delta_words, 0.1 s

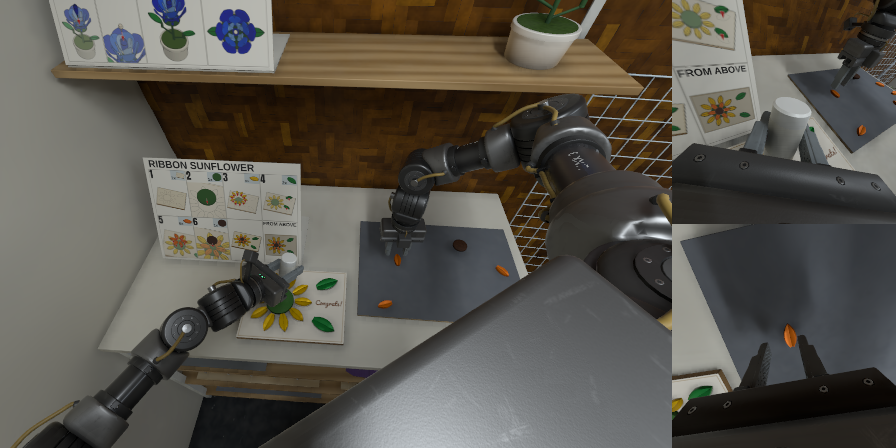R 172 718 476, 0 100 0, 100 0 -2, 38. L -112 661 393, 56 42 71, 78 0 -62, 36. Base. Head -29 51. Camera 775, 0 78 62, 100 0 0

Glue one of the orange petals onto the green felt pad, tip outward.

R right 8 down 1 away 3 cw 1 L right 2 down 1 away 3 close 9 B500500500 E501500
